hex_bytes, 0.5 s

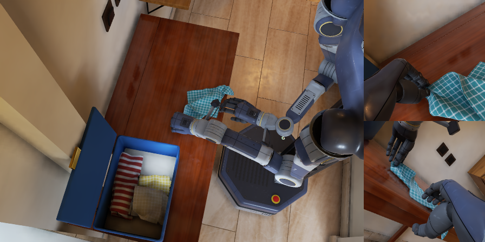R 215 1225 525, -54 78 33, -72 -63 30, 58, tips 15 10 125, 21 83 125, 4 84 125, -12 84 122, -28 86 109. L 18 1203 483, -7 96 28, 93 17 -32, 0, tips 13 -41 125, 21 -51 126, 4 -49 126, -12 -47 122, -28 -49 109. Base. Camera 1233, 2 93 37, 100 -2 0

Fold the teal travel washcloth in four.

8C98648AD79B5D28E86608008008008008008008008008008008008008008008007FE7FC803800800800FFF800800800800800800800800800800800800800800800800800800
